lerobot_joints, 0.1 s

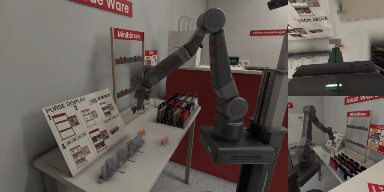R joints 0 28 98 -14 39 40, 549 -94 179, 27 -15 -95, -50 -87 0, 3. Torso joints 524. Base. Camera 534 813 524, -2 -96 -29, -100 2 1
{"j1.pos": -0.3, "j2.pos": 28.1, "j3.pos": 98.4, "j4.pos": -14.1, "j5.pos": 38.5, "j6.pos": 40.2, "grip.pos": 2, "t1.pos": 523.6, "forward.pos": 0.0, "left.pos": 0.0, "turn_left.pos": 0.0}

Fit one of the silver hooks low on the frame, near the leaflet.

{"j1.pos": 5.4, "j2.pos": 28.1, "j3.pos": 93.2, "j4.pos": -10.9, "j5.pos": 42.8, "j6.pos": 31.5, "grip.pos": 0, "t1.pos": 523.6, "forward.pos": 0.0, "left.pos": 0.0, "turn_left.pos": 0.0}
